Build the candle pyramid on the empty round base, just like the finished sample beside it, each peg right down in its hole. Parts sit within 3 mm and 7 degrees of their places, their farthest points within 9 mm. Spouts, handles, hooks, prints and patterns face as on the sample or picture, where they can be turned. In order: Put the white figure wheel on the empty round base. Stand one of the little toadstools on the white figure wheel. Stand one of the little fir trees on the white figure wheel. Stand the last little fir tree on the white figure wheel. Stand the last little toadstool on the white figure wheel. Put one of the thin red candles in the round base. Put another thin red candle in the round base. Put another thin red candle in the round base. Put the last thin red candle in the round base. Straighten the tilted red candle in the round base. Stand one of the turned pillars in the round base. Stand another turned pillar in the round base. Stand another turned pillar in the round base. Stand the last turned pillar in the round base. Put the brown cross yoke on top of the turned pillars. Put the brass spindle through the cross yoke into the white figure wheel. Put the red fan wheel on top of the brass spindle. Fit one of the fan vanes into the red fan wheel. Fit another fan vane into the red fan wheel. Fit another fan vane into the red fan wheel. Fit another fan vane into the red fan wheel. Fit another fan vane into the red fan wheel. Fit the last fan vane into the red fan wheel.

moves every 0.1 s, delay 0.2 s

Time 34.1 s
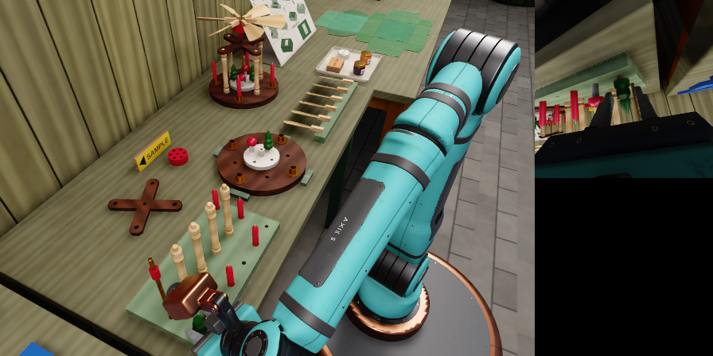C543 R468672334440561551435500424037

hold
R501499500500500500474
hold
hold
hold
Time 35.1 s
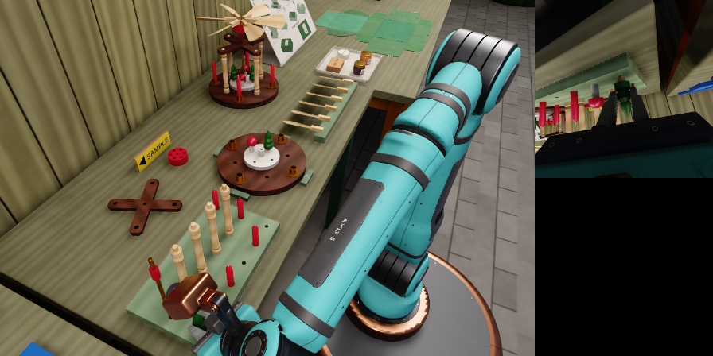C543 R468669334440561551435500424023

R501485500
R501492500
hold
hold
hold
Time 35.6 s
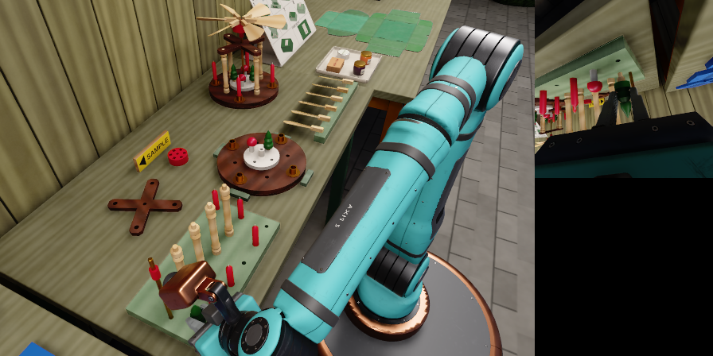C543 R468664334440561551435500424023

R503481503
R506464508
R513451521
R520452534500500500500
R526463547
R530476554501500500500
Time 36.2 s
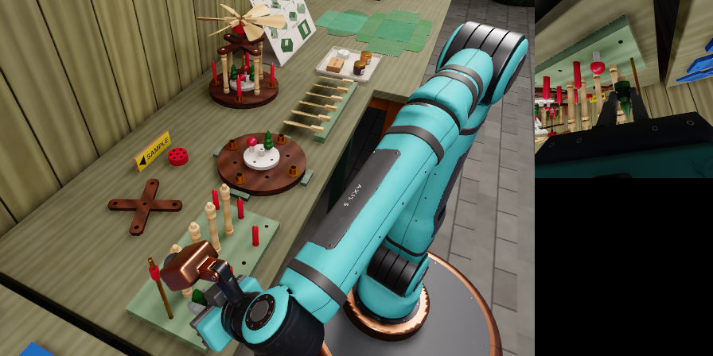C543 R471650340440562551435500424023

R532488559
R533496561
R532499562501501499500
R529501563
R525501564
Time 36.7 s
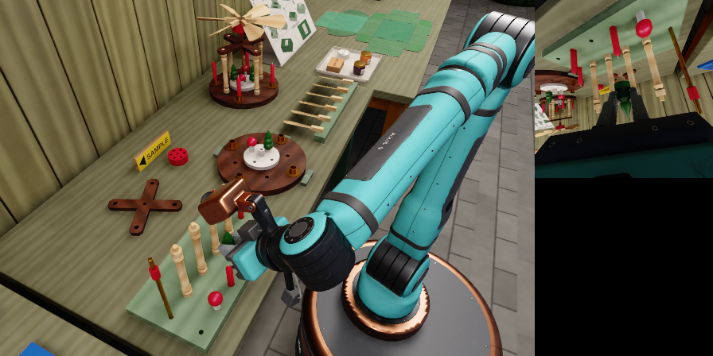C543 R484645365440561552435501424023

R522501565501500500500
R519501566
R515501566501500500500
R511501564
R507500562
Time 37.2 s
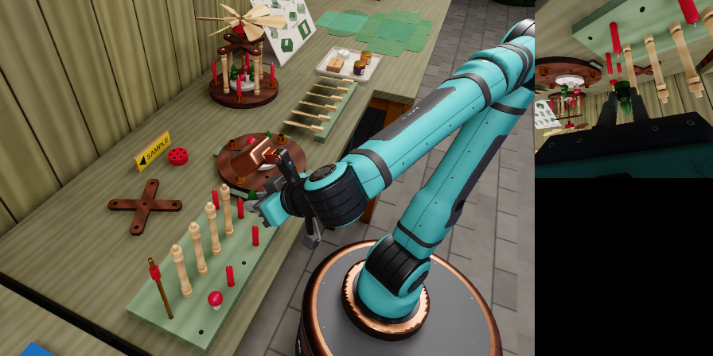C543 R493646394441562552435502424023

R504500558
R501500555
R498500553502500500500
R496500551
R494501551
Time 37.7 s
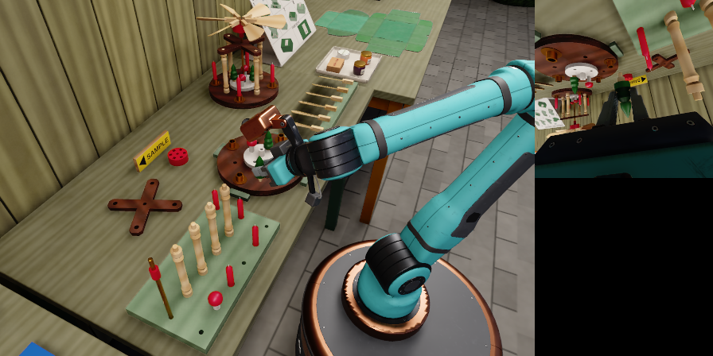C543 R495646420441562552435503424023

R493503551
R492506551
R492511552501501500500
R492520550
R493530547
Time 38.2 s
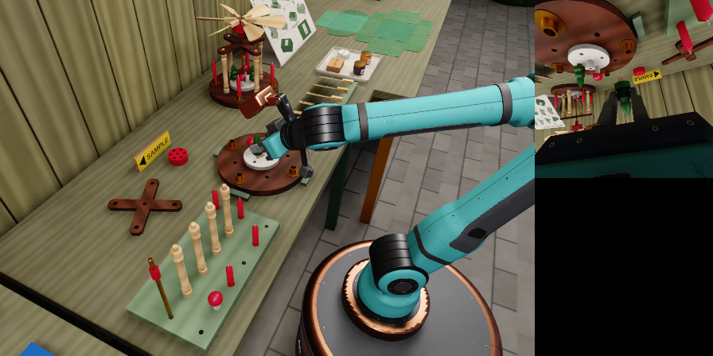C543 R492649442441561553435503424023

R494536534501500500500
R497536520
R498526508
hold
hold
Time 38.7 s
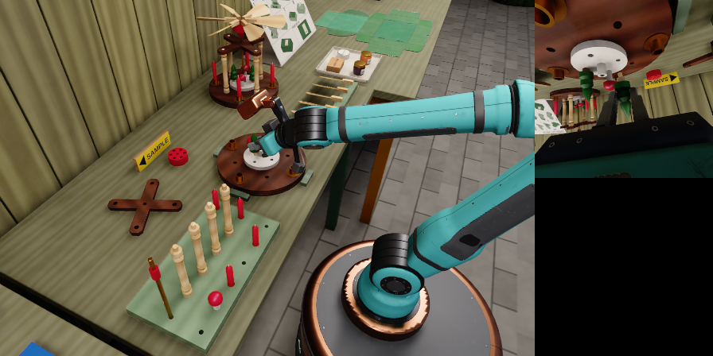C543 R490662455441561553435504424023

hold
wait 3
R499500499
hold
hold
hold
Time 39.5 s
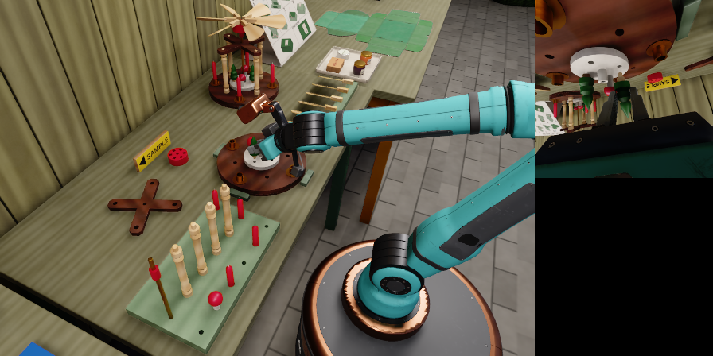C543 R490663455441561553435504424023

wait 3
R501503499
R501507499
R500510499
R500512499
R500514500
R501515500
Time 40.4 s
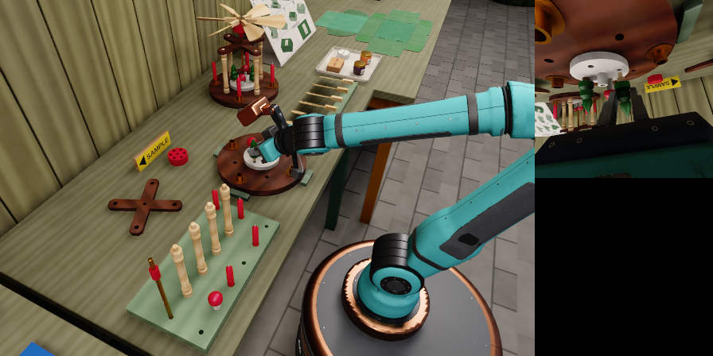C543 R490666455441561553435504424023

R501512500
R500508499
hold
hold
hold
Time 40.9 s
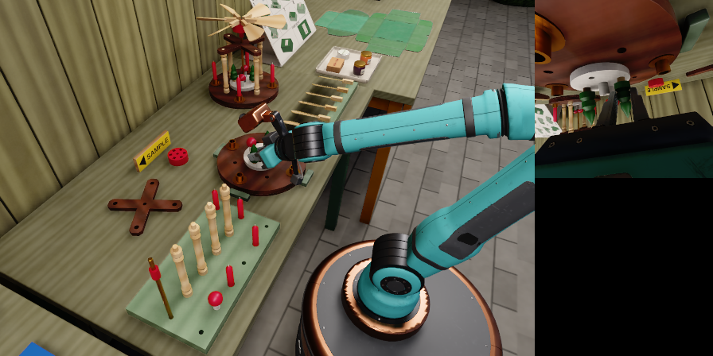C543 R490669455441560554435504424023

R500502500
R500499500499500499510
R500498500
hold
hold
R500496499
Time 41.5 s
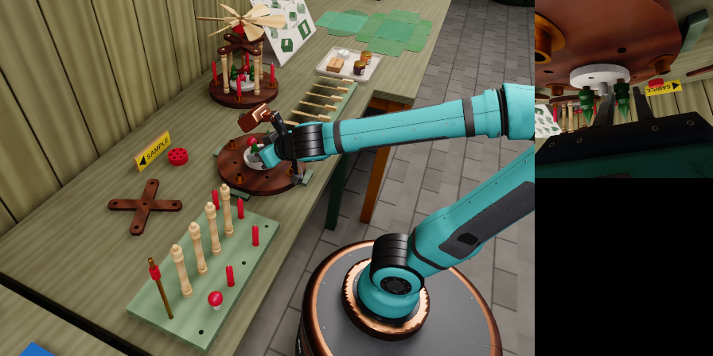C543 R490669455441560554435504424033

R500485499
R500473499
R501463499
R502463496
R504469483500499499500
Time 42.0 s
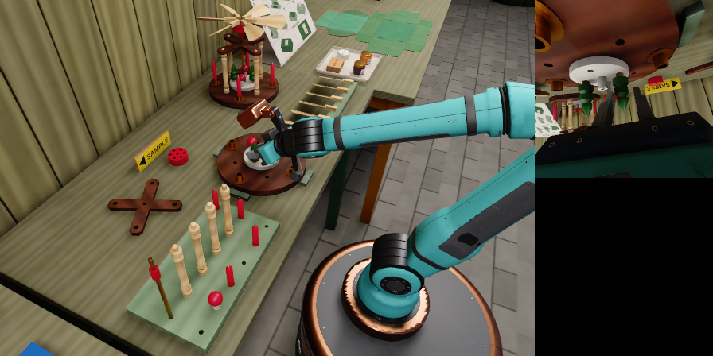C543 R490664455441561554435504424033

R507479468499498499500
R510488454499497499500
R511495447498496499510
R511499444498496499500
R510501444498496499500
